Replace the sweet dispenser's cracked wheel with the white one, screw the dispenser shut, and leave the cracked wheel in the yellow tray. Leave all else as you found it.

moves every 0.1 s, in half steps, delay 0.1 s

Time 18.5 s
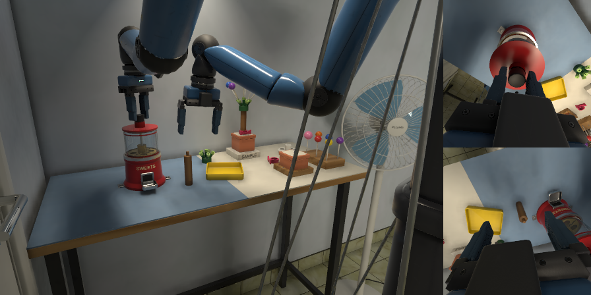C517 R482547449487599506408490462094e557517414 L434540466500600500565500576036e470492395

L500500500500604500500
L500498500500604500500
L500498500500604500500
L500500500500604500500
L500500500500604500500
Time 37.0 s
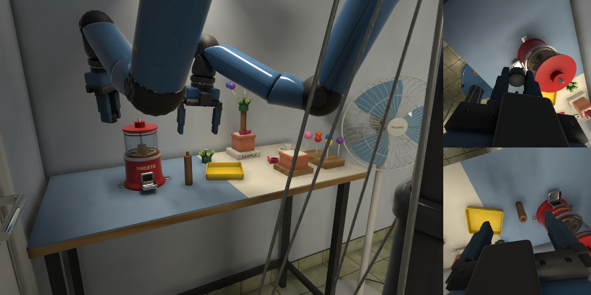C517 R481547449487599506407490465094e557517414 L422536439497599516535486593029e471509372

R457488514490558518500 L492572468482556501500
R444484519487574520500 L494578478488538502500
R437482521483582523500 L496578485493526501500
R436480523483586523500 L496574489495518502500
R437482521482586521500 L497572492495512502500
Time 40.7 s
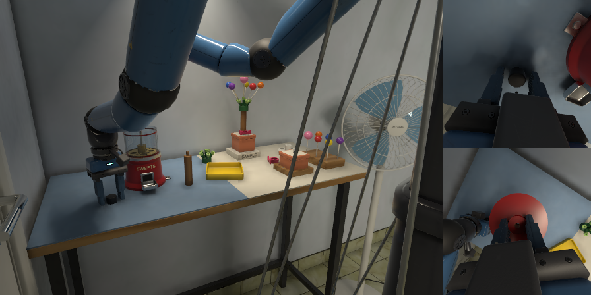C517 R434529466463592516540500592031e527496426 L420593430500600500577500564046e469508372

R547506457500496500500
R564532442500494500500 L500496500
R571546435500492500500 L500480500502500501500
R571548435500492500500 L500458500503500503500
R568552438500492500500 L500434500505500504500
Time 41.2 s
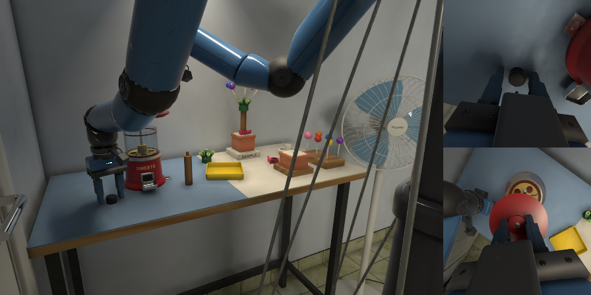C517 R448532453462592514535500594031e539508418 L420591431500600501577500564046e469508371

R563556444500494500500 L499416502507500505500
R550564454499496497500 L498406504508500508500
R537568466498496499500 L499404506509500508500
R525570476500496500500 L500404511511502509500
R517570486 L497404516513502510489
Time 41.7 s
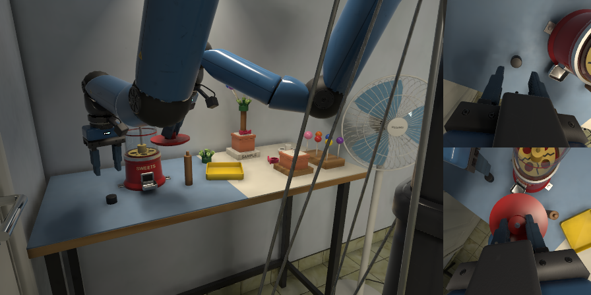C517 R463548439462592511530500595031e558518409 L420568431493599508577500564046e475513365

R507566494 L499406523518504514500
R503564499 L498414530521506518500
R503562499 L499440537523508518500
R503560499 L502464546524510519500
R500560500 L505484559521512518500
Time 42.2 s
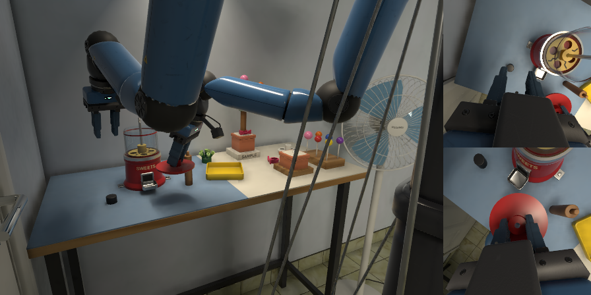C517 R465567437462592511529500596031e564520407 L419545438480594526580500560035e478515363

R500560500 L507496570514514513500
R500558500 L513502577502516501500
R500556500 L515506576491518492500
R499544502 L511504557489514491500
R502530501 L507502534490508493500
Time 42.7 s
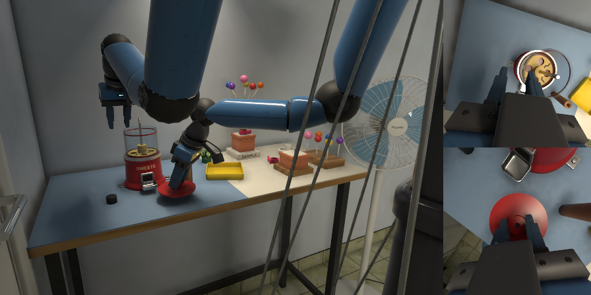C517 R465584437462592512529500596031e564520407 L422543457480591536588501548035e476511372

R503514499 L505500513
hold
R502500496
R501500498 L500498500
R500500500500500500519 L499502502500500500494
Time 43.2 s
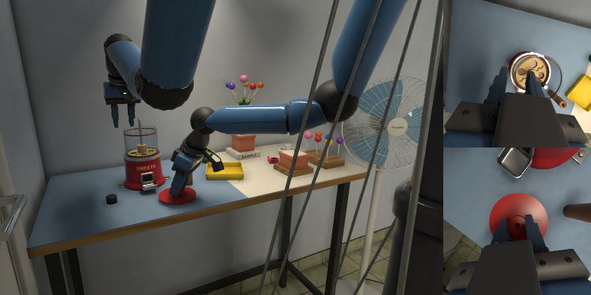C517 R465589437462592512529500596031e563519407 L423544462483593532589500545035e474507377

L499512502
L500524500
L500532500
L501536498
L501532498
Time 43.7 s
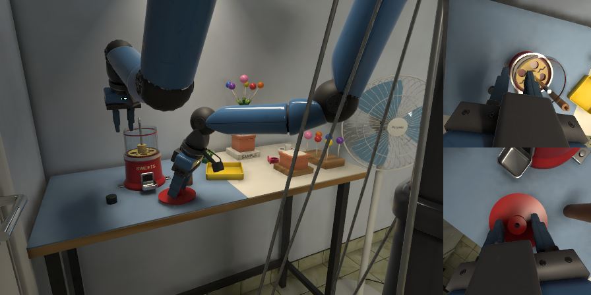C517 R465589437462592511529500596050e563520407 L423548462484593532589500545029e474508376

L501526498
L500514500
hold
L500498500
L500498500500500500472
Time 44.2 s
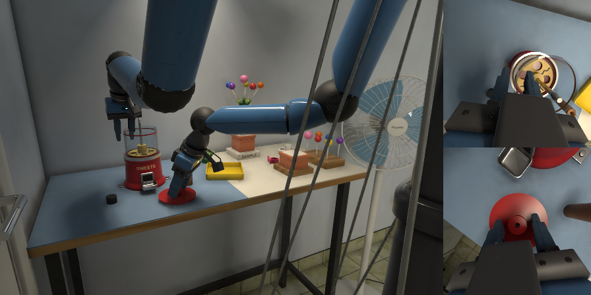C517 R465589437462592512529500596050e563520407 L423554462483593532589500545029e475508376

hold
hold
hold
hold
hold
hold
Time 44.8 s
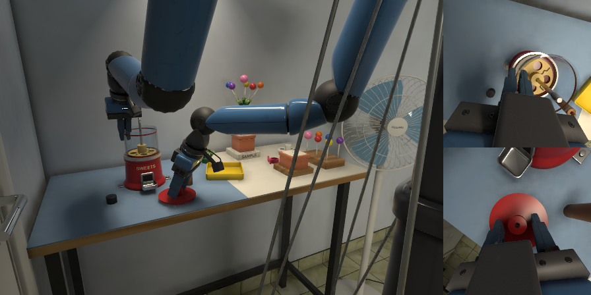C517 R465589437462592512529500596050e563520407 L423554462483593532589500545007e475508376

hold
L500480500
R500496500 L500458500
R500480500 L500434500
R500460500500500500503 L499416497
R495438507501500503500 L493406495
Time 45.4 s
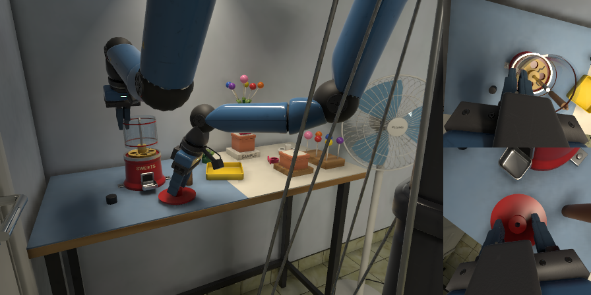C517 R465586437462592512529500596050e563520407 L423543462483593532589500545007e474507377

R487422516500502504500 L485406494
R471420533503506508500 L475414487
R455428548504506511500 L462426482
R448434556505506513500 L442452473
R447434558505508513500 L427484462499498497500
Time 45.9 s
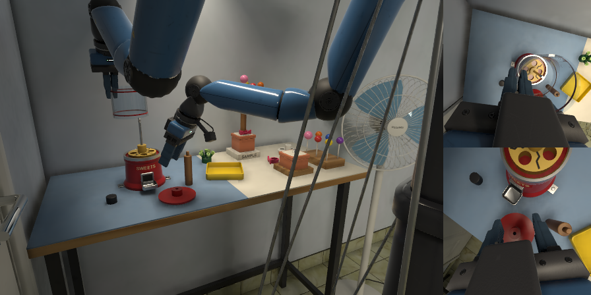C517 R458565446456588515532500595053e560519409 L416520458483593532589500545007e468502381

R448434556505508513500 L429520459500490500500
R451436553505508513500 L435546459500482500500
R456452546504506511500 L447560460500478500500
R461472540505504509500 L459562465499476502500
R468496528 L470552474499480502500
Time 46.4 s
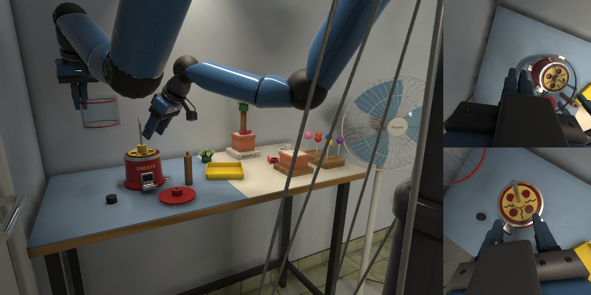C517 R444550460447582522539500592053e549514416 L398530447480594529582500557007e461502376

R478514515501502503500 L480534485502488501500
R489514504 L491516492502494501500
hold
R501500498
hold
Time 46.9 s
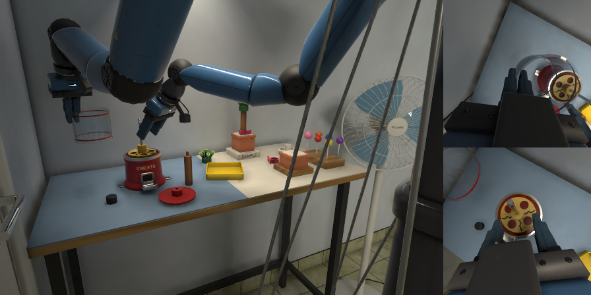C517 R440552463446581524540500592053e545511418 L394537444477593528577500564007e462504373

hold
hold
R492514503500500500493
R484528506
R479536508
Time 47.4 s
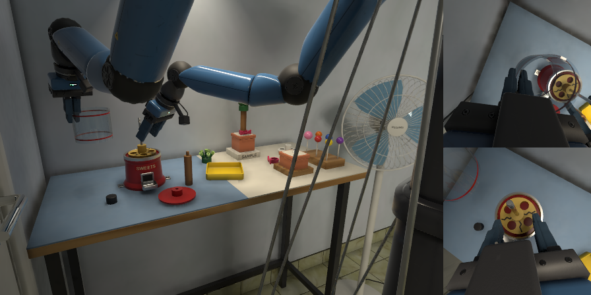C517 R439554464446581524540500592053e544511418 L394537444477593528577501564007e462504373

R476540511
R479536508
R484528506
R492514503
R497502501
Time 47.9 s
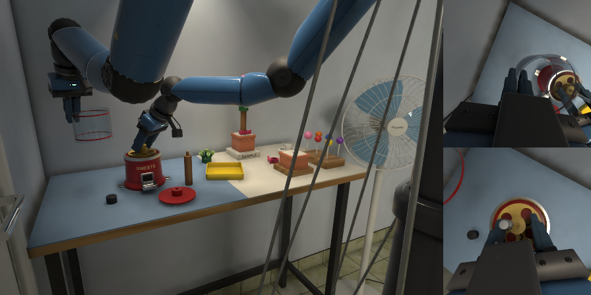C517 R433564466446581524540500592046e538507421 L394537444477593528577500564007e462504373

hold
R503498499500500500471
hold
R500500500
hold
hold
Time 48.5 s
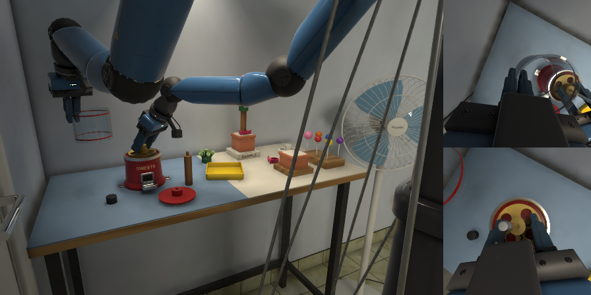C517 R433564466446581524540500592043e538506421 L394537444477593528577500564007e462504373

hold
hold
hold
R501478498
R501454498
R500428500
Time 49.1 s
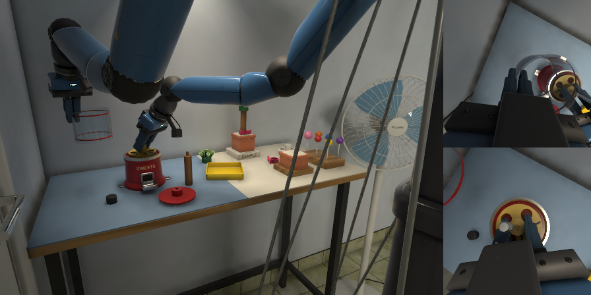C517 R433562466446581524540500592027e538506421 L394537444477593528577500564007e462504373

R500410500
R500398500
R500398500
R502404501
R510414502
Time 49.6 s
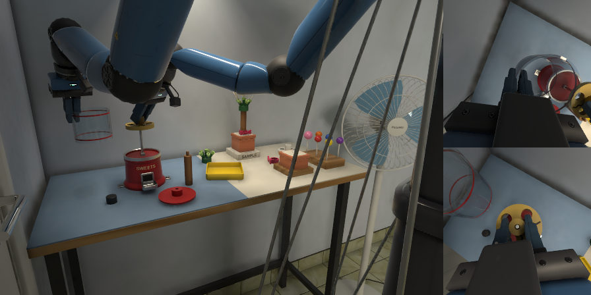C517 R433538466446581524540500592027e537506421 L394537444477593528577500564007e462504374

R527448507500504500500
R547484512500508500500
R568518518500510500500
R582540522500512500500
R586550522500514500500
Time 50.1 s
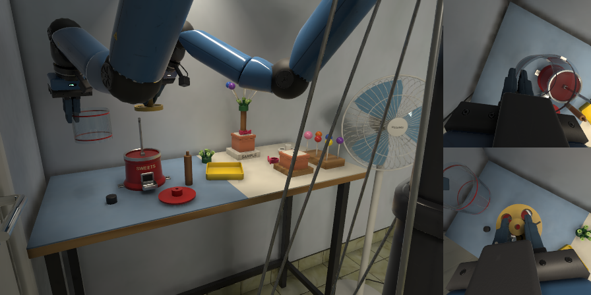C517 R443528469448581526544500590027e542509421 L394537444477593528577500564007e462504373

R588550523500514500500
R588550523500514500500
R586552522500514500500
R586552522500514500500
R586550522500514500500
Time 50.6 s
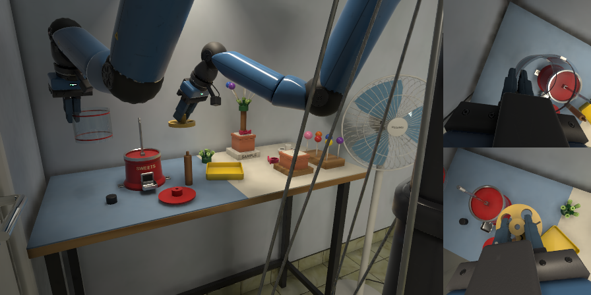C517 R468542475451581533556500583027e561518416 L394537444477593528577500564007e462504374

R587550520501514498500
R585552521503514499500
R579562519502512501500
R569570517500510500500
R552580511500508500500
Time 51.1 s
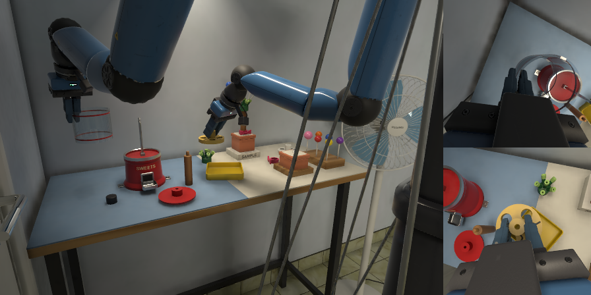C517 R491558481456581539566500575027e578522407 L394537444477593528577500564007e462504374

R534582508500506500500
R518568503
R506546501
R503522499
hold
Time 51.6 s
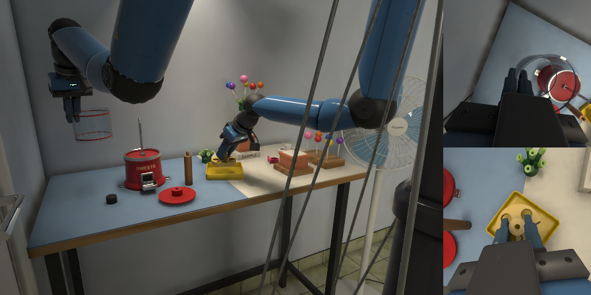C517 R500577483457581541569500572027e582522404 L394537444477593528577501564007e462504373

hold
R500498500
hold
R500510500
R501530503
R500540504
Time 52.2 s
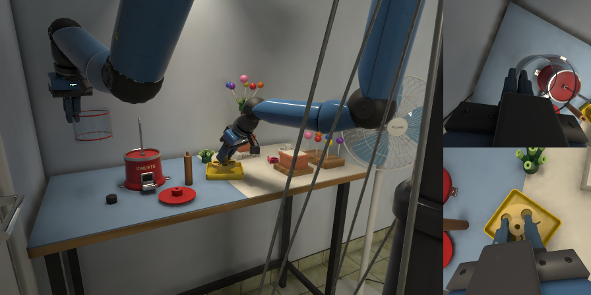C517 R500580483457581541569500572027e582522404 L394537444477593528577500564007e462504373

R501536503
R503524499
R503510499
hold
hold
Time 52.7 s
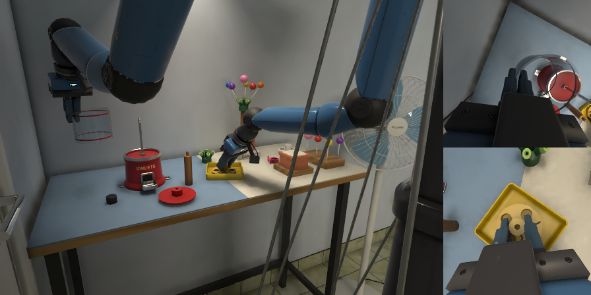C517 R500587484457581541569500572027e581522405 L394537444477593528577500564007e462504374

R501500498500500500519
hold
hold
R500500500
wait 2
R503488499
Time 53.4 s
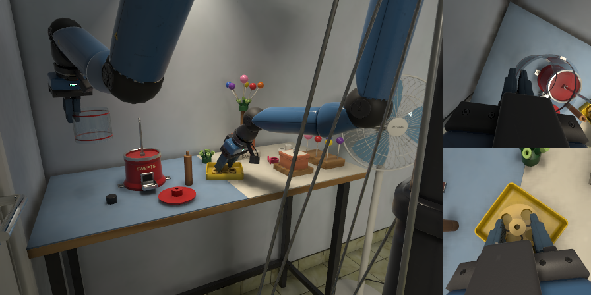C517 R500587484458581541569500572046e581522405 L394537444477593528577500564007e462504373

R504466495
R508446497500502500506
R515434500500504500500
R529444514500512500500
R544472534500522500500
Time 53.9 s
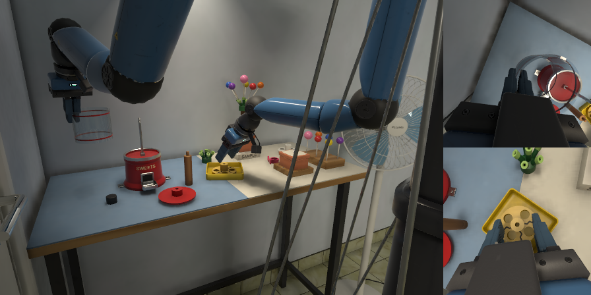C517 R502576484458581541570500571052e583522403 L394537444477593528577500564007e462504374

R556494552500530500500
R564504560500534500500
R566506563501536498500
R569506562501538498500
R570504560500538500500
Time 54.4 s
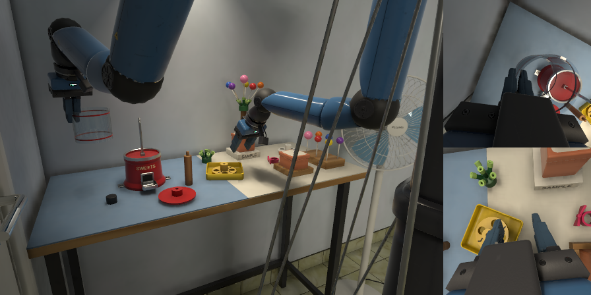C517 R517573497472581551587500549052e583522404 L394537444477593528577500564007e462504373

R568504560500536500500
R567506561501536498500
R567506561501536498500
R568504560500536500500
R568504560500538500500
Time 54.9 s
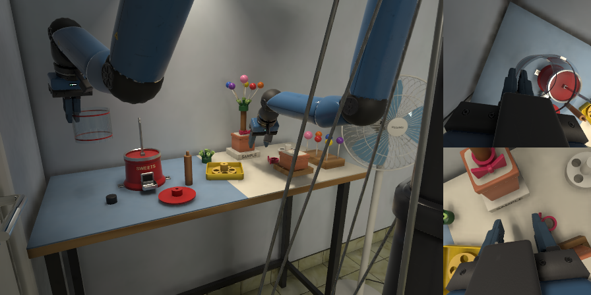C517 R537575515491581558599500515052e580522411 L394537444477593528577500564007e462504373

R569506558500538500500
R569506558503536499500
R569504558501536498500
R569504558500536500500
R567504557500536500500
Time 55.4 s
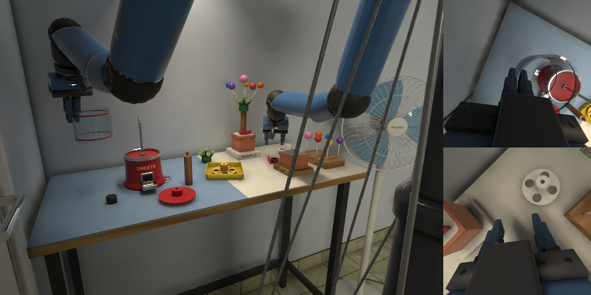C517 R556577531512581557598500480052e577519423 L394537444477593528577500564007e462504373

R566504554500536500500
R556504546500530500500
R540502533500522500500
R523500518501512498500
R508498506501504498500
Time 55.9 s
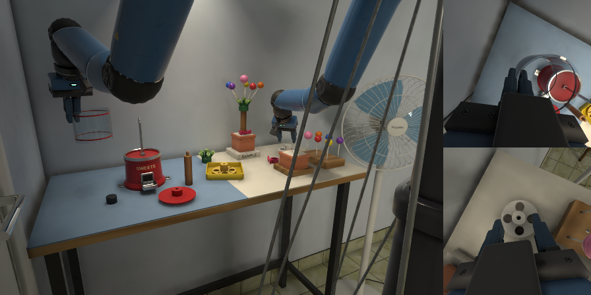C517 R572578545528581551587500451052e575513439 L394537445477593528577501564007e462504373

hold
hold
hold
R502520505500500500494
R503538512
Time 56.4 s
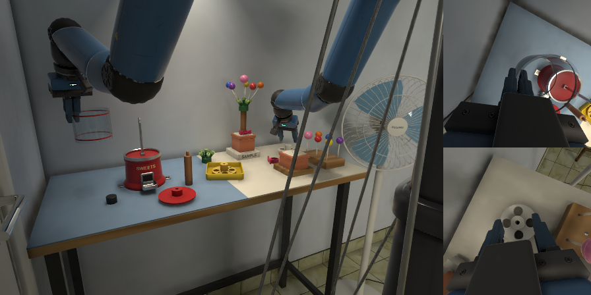C517 R573578546530581551586500450052e575513440 L394537444477593528577500564007e462504373

R504542511
R504536506
R502520501
R500504500
hold
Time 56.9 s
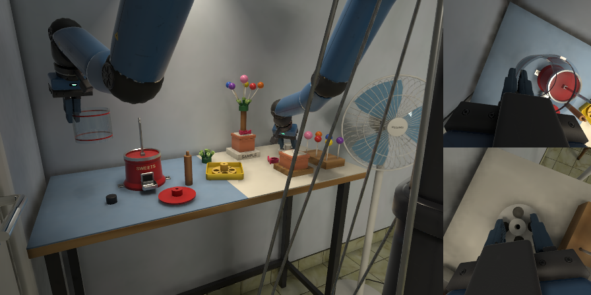C517 R574588548530581551586500450046e574509446 L394537445477593528577501564007e462504374

R501498498499500502471
hold
hold
R500500500
hold
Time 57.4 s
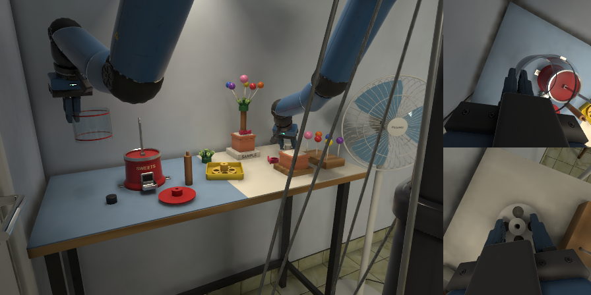C517 R574588548529581551586500450040e574509446 L394537444477593528577500564007e462504373

hold
hold
hold
R500478500
R500454500
R495430491500498500500
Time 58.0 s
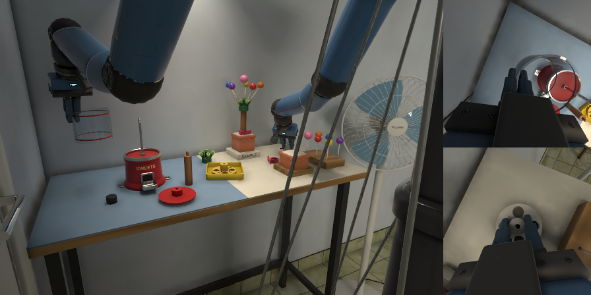C517 R574586548529581551586500450026e575510446 L394537444477593528577501564007e462504373

R486414481501496498500
R471426457500492500500
R453444436500486500500
R444460424500482500500
R441470420498482499500
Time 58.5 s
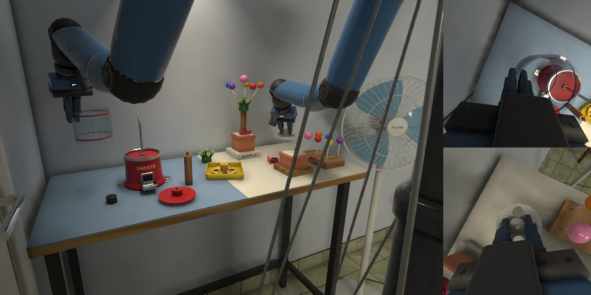C517 R568567539526581552590500456026e576516432 L394537444477593528577501564007e462504374

R438472421498482499500
R435472422498482499500
R434474421500480500500
R432474425499480502500
R429472428497480501500
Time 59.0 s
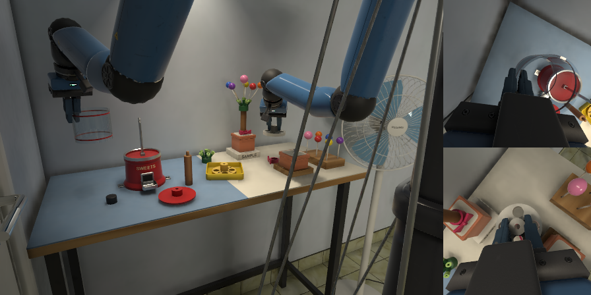C517 R550559517516581556596500472026e578521415 L394537444477593528577501564007e462504374

R426472429498480499500
R422472434500480500500
R418472437500480500500
R418472439498480499500
R416470442499480502500
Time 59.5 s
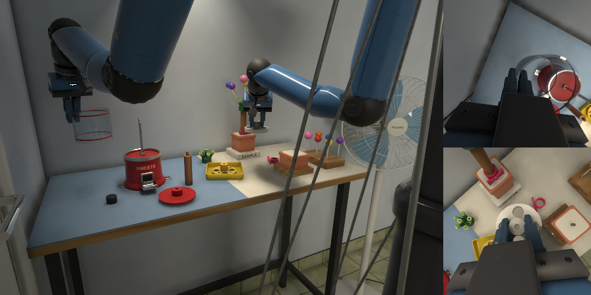C517 R529551498506582557600500491026e579522408 L394537444477593528577501564007e462504374

R412470447499480502500
R408470450500480500500
R407470454500480500500
R406470455499480502500
R404470459499480502500
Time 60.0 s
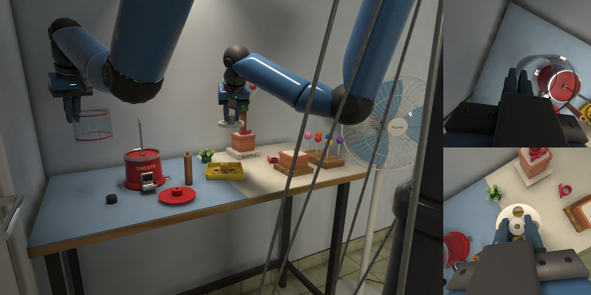C517 R505542484495582557600499510026e571521410 L394537444477593528577501564007e462504374

R403470463500480500500
R402470469500480500500
R403470472500480500500
R403470473499480502500
R401470477499480502500
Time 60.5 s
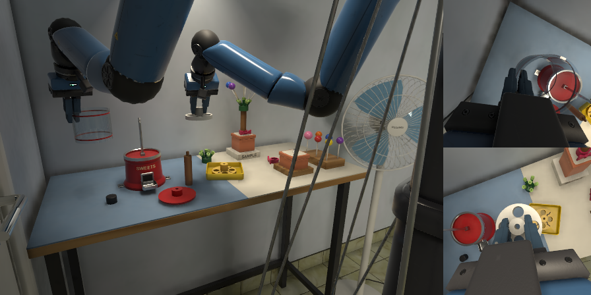C517 R478534474484582555596499529026e555516413 L394537444477593528577501564007e462504373

R399470481502482501500
R400470485502482501500
R400470485499480502500
R402474486499482502500
R416490488502484501500
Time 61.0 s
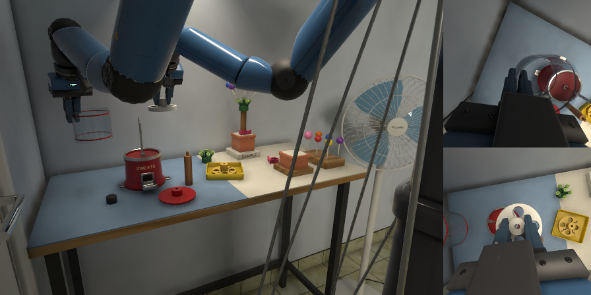C517 R449526469474582551589500546026e536506416 L394537444477593528577501564007e462504373

R432508491502486501500
R461526494
R486534496499498502500
R500524500499498502500
hold
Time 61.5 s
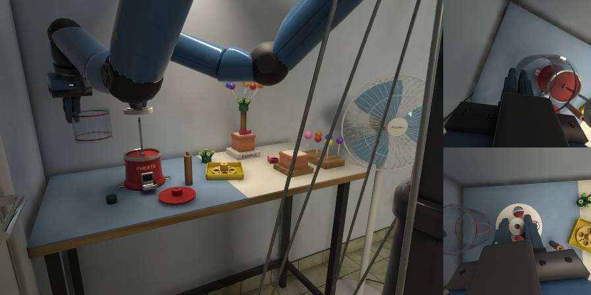C517 R433530467469581549584500554026e527499417 L394537444477593528577500564007e462504373

hold
hold
R501512498
R499524497
R501530498
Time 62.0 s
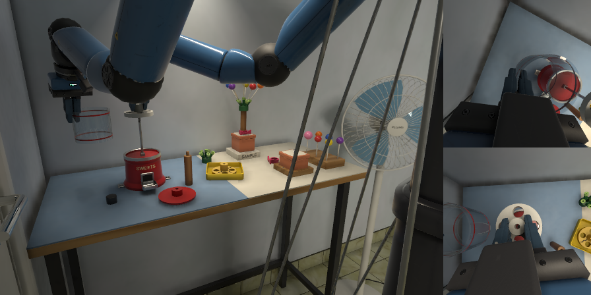C517 R434532467468581549584500554026e528500417 L394537444477593528577500564007e462504374

R501532498
R503548499
R500564500
R500576500
R501580498
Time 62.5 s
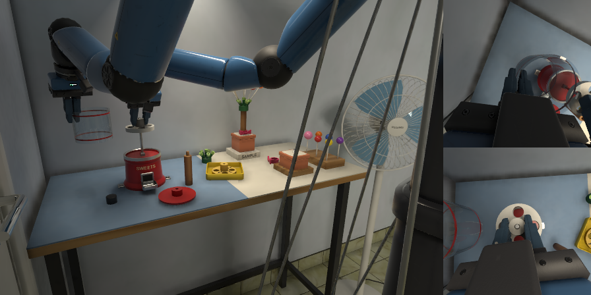C517 R433545467469581549584500554026e529501416 L394537444477593528577501564007e462504374

R503570499
R503554499
R501538498
R501524498
R501512498
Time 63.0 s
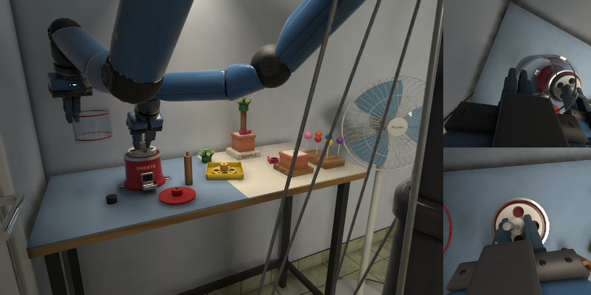C517 R433562467468581549584500554026e528500417 L394537444477593528577500564007e462504373

hold
hold
R502500501500500500519
hold
hold
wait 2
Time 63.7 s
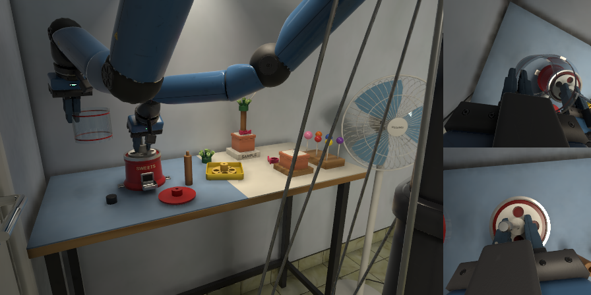C517 R434564467468581549584500554026e528500417 L394537444477593528577500564007e462504373

hold
R501496498
R505482489
R511464481 L504496502
R519446471 L512482507500506500500
